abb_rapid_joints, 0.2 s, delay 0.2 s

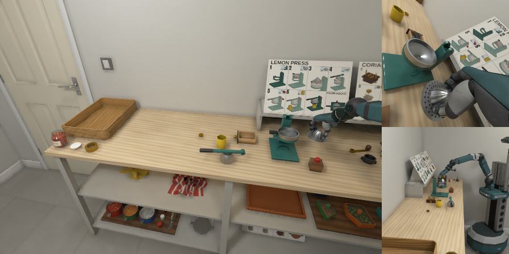R joints 4 22 84 35 -10, 693 -34 132, 5 -11 -99, 100 7 4, 38, tips 16 17 124, 20 72 125, 3 67 126. Torso joints 468. Base. Camera 25 779 725, 82 -21 -53, -27 -96 -3
MoveAbsJ [3.9,21.6,83.7,34.8,-9.9], vmax, fine, tool0;
g_MoveTo 38.0;
Set_thumb [16.0,16.7,124.5];
Set_index [20.3,72.0,124.6];
Set_middle [3.0,67.5,126.3];
Set_torso [467.8];
Set_base [0.0,0.0,0.0];

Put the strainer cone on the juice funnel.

MoveAbsJ [-2.6,25.2,69.6,46.8,-11.7], vmax, fine, tool0;
g_MoveTo 22.9;
Set_thumb [14.6,46.8,116.5];
Set_index [20.1,59.8,121.6];
Set_middle [4.6,49.4,119.2];
